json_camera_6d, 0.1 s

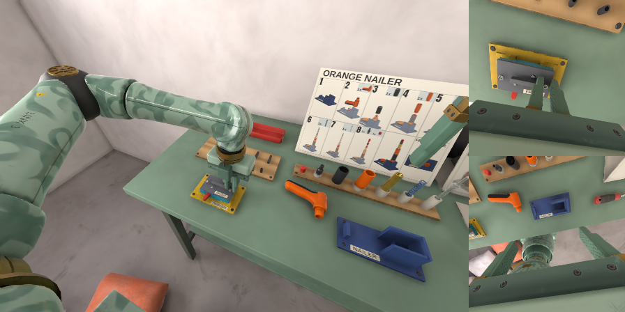R 321 17 227, 0 73 68, 92 27 -29, 110. L -8 86 490, 0 73 68, 91 29 -31, 13. Base. Head 24 43. Camera 447, 0 -73 -69
{"right": {"position": [0.321, 0.017, 0.227], "rotation": [0.400, -0.624, 0.671, 0.916, 0.271, -0.295], "gripper": 0.110}, "left": {"position": [-0.008, 0.086, 0.490], "rotation": [0.425, -0.615, 0.664, 0.905, 0.291, -0.310], "gripper": 0.013}, "base": [0.000, 0.000, 0.000], "head": [0.412, 0.756]}

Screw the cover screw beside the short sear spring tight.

{"right": {"position": [0.321, 0.017, 0.226], "rotation": [0.400, -0.624, 0.671, 0.916, 0.270, -0.295], "gripper": 0.110}, "left": {"position": [-0.008, 0.087, 0.490], "rotation": [0.518, -0.580, 0.629, 0.856, 0.355, -0.377], "gripper": 0.008}, "base": [0.000, 0.000, 0.000], "head": [0.411, 0.756]}
